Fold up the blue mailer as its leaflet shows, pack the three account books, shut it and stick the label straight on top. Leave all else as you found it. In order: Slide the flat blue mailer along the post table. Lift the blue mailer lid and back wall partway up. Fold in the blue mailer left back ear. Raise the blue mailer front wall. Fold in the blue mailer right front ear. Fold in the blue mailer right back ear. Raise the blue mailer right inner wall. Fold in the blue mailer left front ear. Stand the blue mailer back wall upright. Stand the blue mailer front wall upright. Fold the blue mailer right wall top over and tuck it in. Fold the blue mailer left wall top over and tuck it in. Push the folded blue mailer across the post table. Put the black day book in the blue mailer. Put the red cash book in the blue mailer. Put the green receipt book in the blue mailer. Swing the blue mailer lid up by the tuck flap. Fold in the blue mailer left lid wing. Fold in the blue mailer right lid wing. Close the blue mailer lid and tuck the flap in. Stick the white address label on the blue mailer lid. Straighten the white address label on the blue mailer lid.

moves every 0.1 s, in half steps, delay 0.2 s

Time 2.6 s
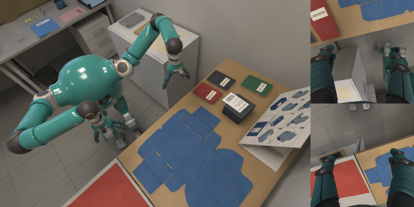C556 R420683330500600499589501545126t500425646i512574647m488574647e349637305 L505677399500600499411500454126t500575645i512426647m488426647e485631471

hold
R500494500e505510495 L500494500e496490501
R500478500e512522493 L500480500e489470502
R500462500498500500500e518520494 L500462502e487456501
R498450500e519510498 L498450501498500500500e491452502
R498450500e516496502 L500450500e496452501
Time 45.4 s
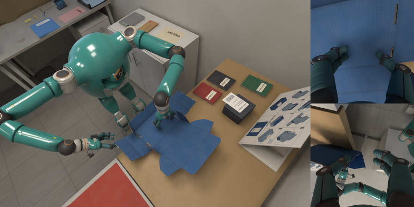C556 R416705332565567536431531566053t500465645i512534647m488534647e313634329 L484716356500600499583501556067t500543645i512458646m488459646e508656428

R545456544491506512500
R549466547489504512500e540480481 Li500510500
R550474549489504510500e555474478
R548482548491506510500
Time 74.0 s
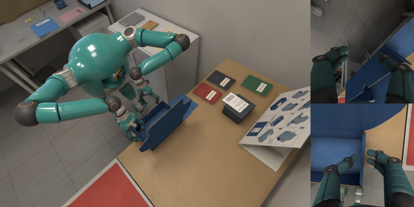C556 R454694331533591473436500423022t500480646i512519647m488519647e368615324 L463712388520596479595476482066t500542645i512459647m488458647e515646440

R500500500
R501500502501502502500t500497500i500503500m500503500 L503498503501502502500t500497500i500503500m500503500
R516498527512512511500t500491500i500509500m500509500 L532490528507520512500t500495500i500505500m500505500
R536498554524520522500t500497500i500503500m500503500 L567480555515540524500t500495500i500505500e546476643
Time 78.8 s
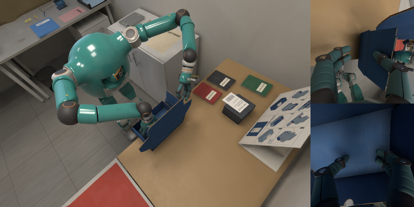C556 R465715346499600499418498442064t500459646i512540647m488540647e398629329 L511695380478574436443437447053t500535645i512465647m488465647e520643494

Rm500500501 L476488445504504464500
L474502453507494469500t500502501
L475520459508488473500t500503501
L480536464508484473500t500504501e496500429
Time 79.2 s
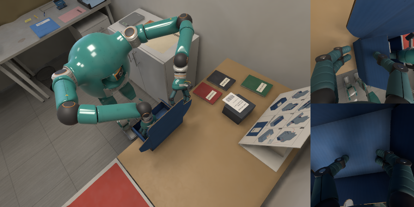C556 R465715346499600499418499442064t500459646i512540647m488540647e398629329 L506691368494579440421459454052t500534645i512465647m488465647e522642479

Rm500500501 L484542472508484475500e493502433
L491530486506490485500
L499514496
Rm500501500
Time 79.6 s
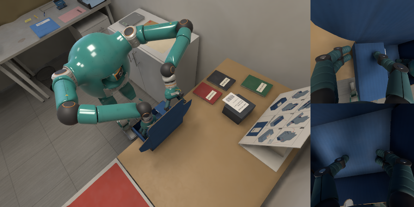C556 R465715346499600499418499442064t500459646i512540647m488540647e398629329 L502698361514582444420477445054t500537646i512465647m488465647e521641464

L502504499500500500500
Lt500499500
hold
Rm500500501 L500514498505496495500t500498500
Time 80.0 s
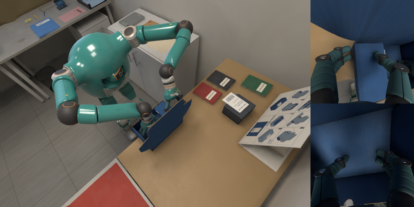C556 R465716346499600499418499442064t500459646i512540646m488540646e398629329 L502699361516582445420477444056t500538646i512465647m488465647e521642463

L501534496511490486500
L503544497513486480500i500502500m500502500
L506542499513486480500t500491498i500507499m500507499
L508536502511488486500t500486497i500511498m500511498
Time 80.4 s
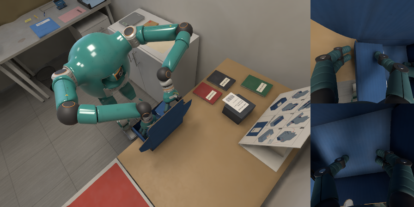C556 R465715346499600499418499442064t500459646i512540646m488540646e398629329 L502703361523583450422485439055t500537646i512465647m488465647e521643459

Ri500498501 L510530502511490490500t500493499i500505499m500505499
L512524503508494494500i500502500m500502500
L510518502505496495500t500497500i500502500m500503500
Rm500501501 L507518504503496497500m500503500
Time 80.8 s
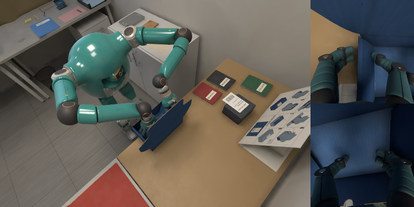C556 R465715346499600499418499442064t500459646i512540646m488539646e398629329 L503709362535584458426498433038t500529644i512473645m488473645e519645451

L508516502t500495500i500504500m500503500
L508514502t500495500i500504500m500503500
L510512502t500493499i500504500m500504500
L508516502504500501500t500492498i500504499m500504499
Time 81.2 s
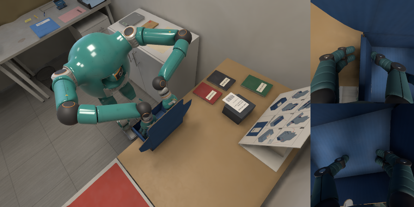C556 R465715346499600499418499442064t500459646i512540646m488539646e398629329 L504712362537584460427500432035t500528644i512476645m488476646e518647450

L504520499510500500500t500491498i500504499m500504499
L503520497513498499500m500503499
Lt500491498i500503499m500503499
Ri500499501m500502501 L507512504t500491498
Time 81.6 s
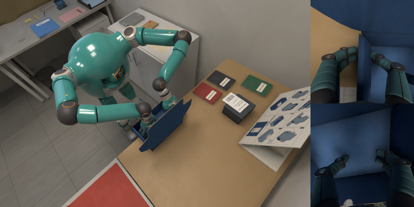C556 R465715346499600499418499442063t500459646i512539646m488539647e398629329 L504714361537585462427502432028t500526644i512480645m488480645e518647449

Lt500491498i500502499m500502499
Lt500491498i500502500m500502500
Lt500490498i500503500m500503500
L509510506500500502500t500489497
L509510506494500507500i500504499m500503499
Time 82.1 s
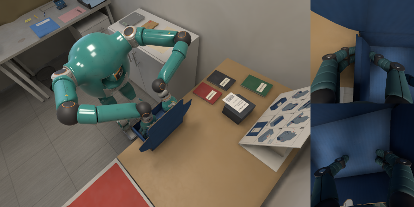C556 R465715346499600499418499442064t500459646i512539647m488539647e398629329 L503714361537585463427503432024t500524643i512482644m488483644e517647447

L509508506489498512500t500485496i500508498m500508498e511502531
Ri500499501m500503501 L509508506489498514500t500484496i500508498e511502533
L507508506491500510500t500483495i500508498m500508498
Lt500482494m500508498
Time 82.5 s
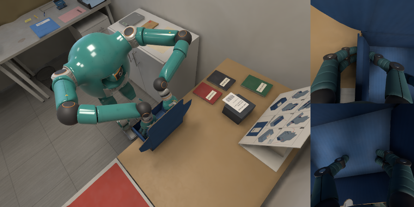C556 R465715346499600499418499442064t500459646i512540647m488539647e398629329 L503714361533585459427495432022t500523644i512484644m488484644e519648450

Lt500481493m500509497
Lt500480492i500508497
Lt500479492m500510497
L502502499500500500500t500479491i500509497m500511496
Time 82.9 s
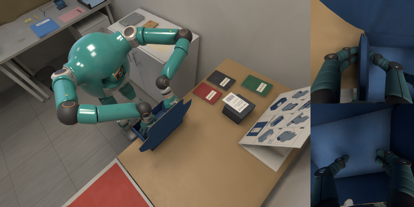C556 R465715346499600499418499442064t500459646i512540647m488540647e398629329 L504714361530584455427489432020t500523644i512485644m488485644e520648454

hold
hold
Rm500502500
Lt500480492i500512496m500513496
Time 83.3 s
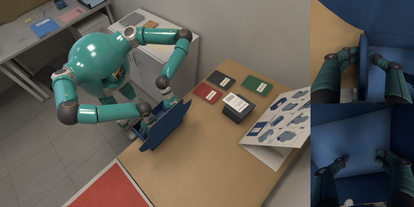C556 R465715346499600499418499442064t500459646i512540647m488540647e398629329 L504714361530584455427490432019t500521644i512485644m488485644e520648453

L500500498
R498516500 Li500512496m500514496
Lt500483493i500512496m500514495
hold
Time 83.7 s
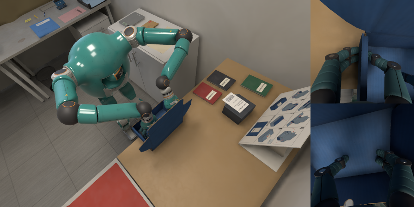C556 R466715346499600499418499442064t500459646i512540647m488540646e398629329 L504714361530584455427490432011t500515643i512487644m488487644e520648453

Lt500486494i500513496m500515495
Li500513495
Ri500497501 Lt500492497i500509497m500510497
Rm500501501 L495500495t500498499i500502499m500502499
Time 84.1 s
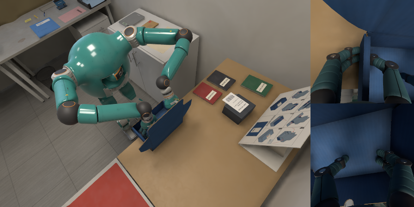C556 R466715346499600499418499442065t500459646i512541647m488540646e398629329 L504714362530584455427490432004t500511642i512490644m488489644e520648454

Lt500501500i500498500m500498500
Lt500502499i500497499m500497499
Rm500501501 Lt500503500i500497500m500497500
Lt500506500i500494500m500495500
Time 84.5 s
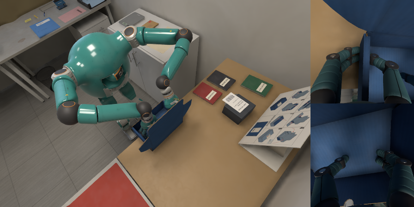C556 R466715346499600499418499442064t500459646i512540647m488540647e398629329 L504714362530584455427490432008t500512643i512488644m488487645e520648454

Ri500497501 Lt500509502i500491502m500492502
Ri500497500 Lt500509502i500489502m500490502
Lt500507502i500493501m500493501
Ri500497500 Li500497501m500497501
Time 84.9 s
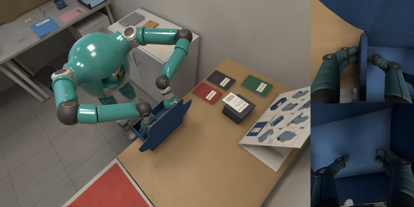C556 R465715346499600499418499442064t500459646i512540647m488540647e398629329 L504714361530584455427489432022t500519643i512480645m488480645e520648453

L502504499505500497500t500497501i500504500m500504500
L504508499520498493500t500497501i500509501
L504510501529500490500t500496500i500504500m500505500
L502508500520500494500t500495500i500505500m500504500
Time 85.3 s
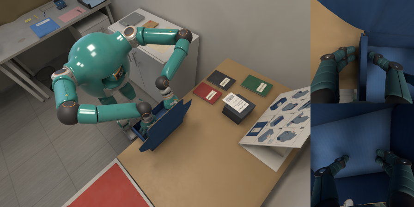C556 R465715346499600499418499442064t500459646i512540646m488540647e398629329 L504714361531585458427493432028t500522645i512477646m488477646e519648453

Lt500495500i500505500m500504500
L502504500t500496500m500504500
Lt500495500i500505500m500504500
Lt500495500i500505500
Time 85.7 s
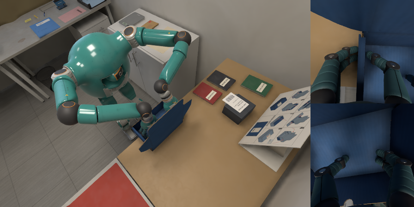C556 R465715346499600499418499442064t500459646i512540646m488540646e398629329 L504715362535588468427504432017t500517645i512484647m488482646e517647446

Lt500495500i500505500m500504500
Lt500501500i500505500m500504501
Li500501500
Ri500496501 Lm500504500
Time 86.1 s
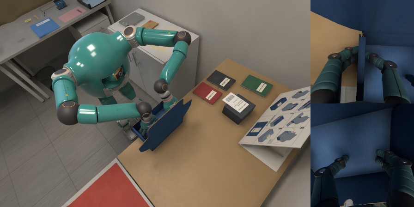C556 R465715346499600499418499442064t500459646i512540646m488540646e398629329 L504715362535588468427504432009t500513646i512488647m488485646e517647446

Lm500505500
Lm500506500
hold
Lm500505500
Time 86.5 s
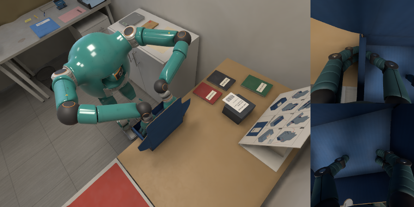C556 R465715346499600499418499442064t500459646i512540647m488540647e398629329 L504715362535588468427504431010t500515646i512489647m488488647e517647446

Lt500497499i500503499m500502499
Lt500488495i500510496m500509496
Lt500480491i500516493m500515493
Lt500478489i500518491m500518491
L499504498498500501500
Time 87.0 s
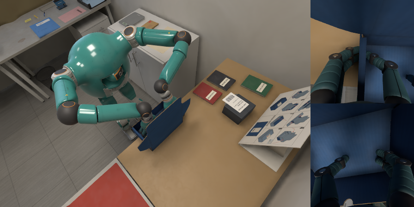C556 R465715346499600499418499442064t500459646i512540647m488540647e398629329 L505715362535588468427504431005t500513645i512491646m488491646e517647446

L500504498492500506500i500518492m500518492
L500502498487500511500
L500502500485500513500
L499502498485500511500
L499502498
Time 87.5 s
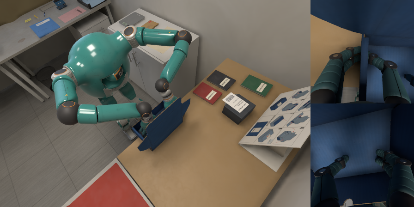C556 R465715346499600499418499442064t500459646i512540647m488540647e398629329 L505715362531588465427498431003t500512645i512492646m488491646e518647449

hold
Rm500501500 L497502497497502503500
Rt500500499
hold
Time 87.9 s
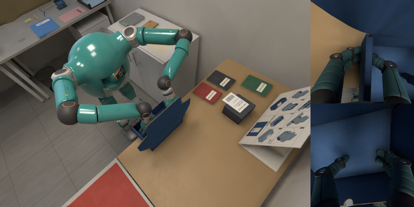C556 R465715346499600499418499442064t500459646i512540647m488540647e398629329 L505715362528587459428491431003t500512645i512492646m488491646e520648453

hold
L497502495502500499500t500486493i500511495m500512495
L497500495505500497500t500497499i500503499m500503499
Rt500500501 L498498493503500495500t500501500i500499500m500499500
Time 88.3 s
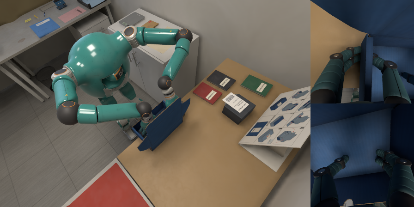C556 R465715346499600499418499442064t500459645i512540646m488540646e398629329 L505715362527587459427490432004t500512645i512492646m488491646e520648453

R500508502i500497501m500502501 L499492496503500495500t500502500i500498500m500498500
R500468508499496496500 L496468499507502496500t500503500i500497500m500497500
R500420518496492491500t500498500i500498501m500504501 L490442506511502498500t500505500i500494500m500494500
R497396528493490488500i500502500m500501500 L477422527513500505500t500515500i500485500m500486500
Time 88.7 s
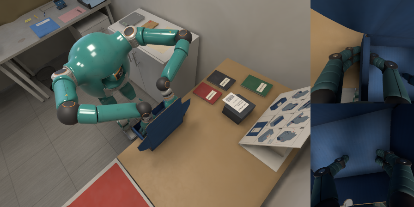C556 R465715346499600499418499442064t500459646i512540647m488540647e398629329 L505714362530587462427496432008t500514645i512489647m488489647e519648451

R491408539492492492500t500496499i500506499m500502499 L471416551516498510500t500521500i500479500m500479500e499442520
R477438562490498491500t500493500i500510499m500506499e485442521 L487430573514500511500t500526500i500473500m500476501
R464472584488502491500t500497500i500506499m500503499e493444527 L509452591512500511500t500526500i500472500m500472500
R462496590486504490500t500490500i500511500m500510500 L529470604510498511500t500525500i500471500m500471500
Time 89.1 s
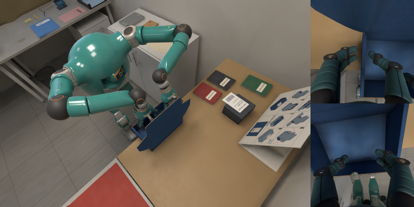C556 R465697351506600493422500437067t500457645i512540647m488543647e393618331 L500699368528592471427500432034t500528646i512477647m488477647e518638452

R466516580486504490500i500509500 L542484609510498511500t500524499i500474499m500475499
R481542545486502490500 L553496607512498509500t500514500i500482499m500482499
R496564516484502488500 L557500606512500509500t500509499
R507568496488502491500 L558504602510500509500t500505500
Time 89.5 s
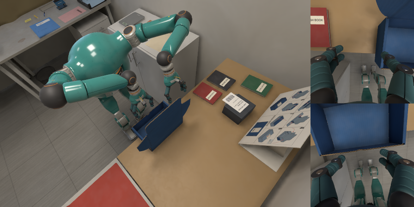C556 R457695369513598483421500439087t500448645i512551647m488551647e394608337 L505691389520595477427499431098t500559646i512443648m488444647e520632473

R513556487491500494500e529522507 L560506603510498509500m500498500
R515532481 L561506605510498509500t500501500
R517508481 L562506603510498511500t500499500
R519500480 L562506603510498511500
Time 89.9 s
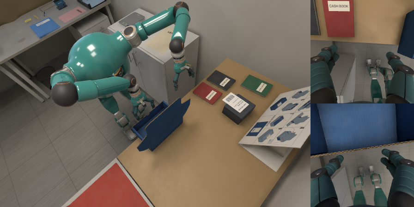C556 R458708369520594473420500439092t500445645i512554647m488554647e401612340 L518692413514598485428500431117t500569646i512434647m488434647e517632497

R517500481 L560506601510500509500
R511502488 L562504603510500509500
L562504603510500509500
R500500500 L562506603508498508500
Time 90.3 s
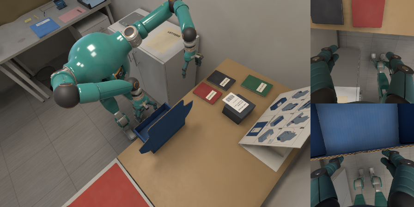C556 R462709365520594473421500439092t500445645i512554647m488554647e401613339 L532693436507599492429499430117t500568646i512434647m488434647e510631514

L557506596509498506500
L535504560507500504500
hold
hold
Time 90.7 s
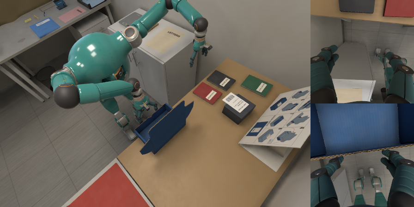C556 R462709365520594473421500439092t500445645i512554647m488554647e401614339 L545694459501600499429499429117t500568646i512434647m488434647e503629523

L499500498
hold
hold
hold
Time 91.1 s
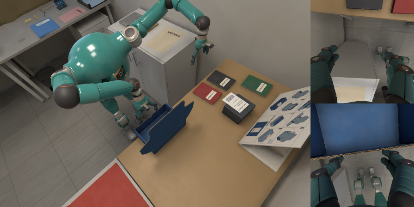C556 R462709365520594473420500439092t500445645i512554647m488554647e401614339 L546694461500600500429500430117t500568646i512434647m488434647e503629523

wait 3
B501500500
B503500500
L500500500 B505500500
B507500500
B508500500
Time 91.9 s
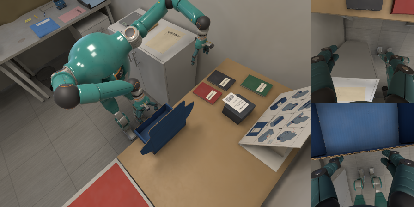C556 R463709364520594473421500439092t500445645i512554647m488554647e402614339 L547694461500600500429500430117t500568646i512434647m488434647e504629522

B508500500
Rt500499500 B509500500
B510500500
B510500500
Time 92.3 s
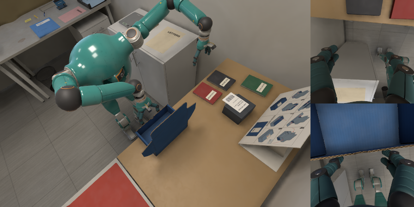C556 R465709362520594473421500439092t500445645i512554647m488554647e404614336 L549694458500600500429500430117t500568646i512434647m488434647e506629520

B510500500
B510500500
B509500500
B508500500
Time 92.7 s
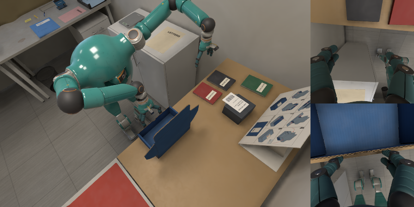C556 R468709358520594473421500439092t500445645i512554647m488554647e407614333 L552694455500600500429500429117t500568646i512434647m488434647e509629517

B507500500
B506500500
B505500500
B503500500
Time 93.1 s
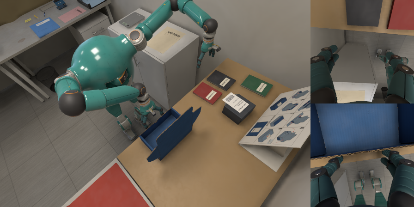C556 R471709356520594473420500439092t500445645i512554647m488554647e409614331 L555694452500600500429500429117t500568646i512434647m488434647e511629514

hold
B501500500
B502500500
B504500500
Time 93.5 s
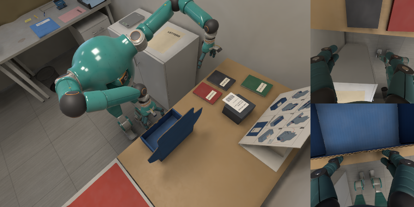C556 R471709355520594473420500439092t500444645i512554647m488554647e410614329 L555694451500600500429500429117t500568646i512434647m488434647e512629513

B505500500
B507500500
B508500500
B509500500
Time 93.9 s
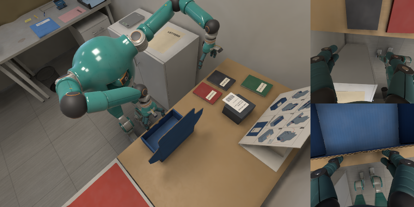C556 R473709354520594473421500439093t500444645i512554647m488554647e411614328 L556694450500600500429500430117t500568646i512434647m488434647e513629512

B509500500
B510500500
B510500500
B510499500
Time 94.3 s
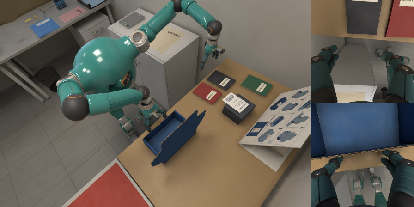C556 R475709351520594473421500439093t500444645i512554647m488554647e414614326 L559694447500600500429500429117t500568646i512434647m488434647e516629509

B509499500
B509500500
B508500500
B507500500
